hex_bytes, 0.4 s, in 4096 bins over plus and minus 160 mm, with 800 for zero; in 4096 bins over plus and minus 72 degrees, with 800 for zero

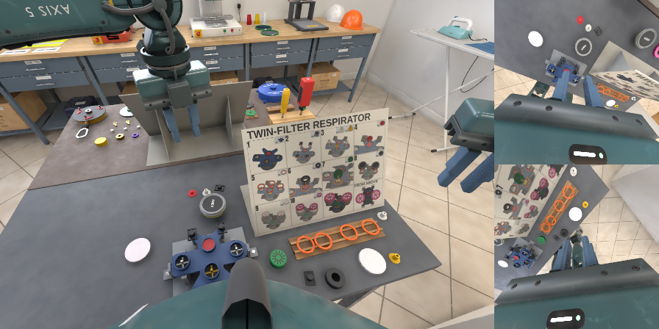R 330 254 221, 0 100 0, 92 0 -38, 21. L -120 251 343, 0 100 0, 89 0 46, 28. Base. Head 0 45. Camera 571, 0 70 71, 100 0 0

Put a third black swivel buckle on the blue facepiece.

800800800800800800CF59209069157FE8006A4BEB804800800800800
